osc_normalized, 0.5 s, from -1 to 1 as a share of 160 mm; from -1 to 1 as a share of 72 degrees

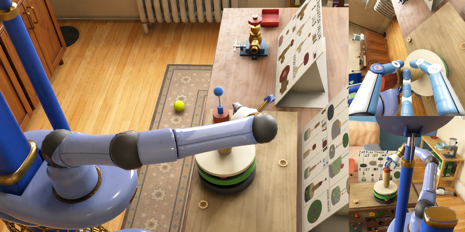R 513 236 257, -43 63 -65, 41 -51 -76, 14, tips 0 -16 147, 13 8 147, -12 7 146. Base. Camera 796 -711 1311, -32 62 -71, 93 33 -13

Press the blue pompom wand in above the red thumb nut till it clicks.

[0.016, 0.008, -0.001, 0.000, 0.000, 0.000, 0.66, 0.000, 0.000, 0.000, 0.000, 0.000, 0.000, -0.006, 0.001, 0.005, 0.000, 0.000, 0.000]
